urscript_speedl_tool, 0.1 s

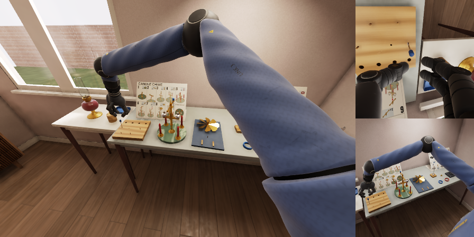R -399 436 686, -22 93 28, -95 -27 15, 23, tips 0 -24 177, 15 23 178, -15 22 178. Base. Head -7 34. Camera 1375, 0 57 82, 100 0 0

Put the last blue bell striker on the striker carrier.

speedl(in_tool([0.024, -0.013, 0.064, 0.00, 0.00, 0.00]), a=5)
rq_move(215)
set_thumb([0.000, 0.000, 0.000])
set_index([0.000, 0.000, 0.000])
set_middle([0.000, 0.000, 0.000])
set_base([0.000, 0.000, 0.00])
set_head([0.00, 0.00])
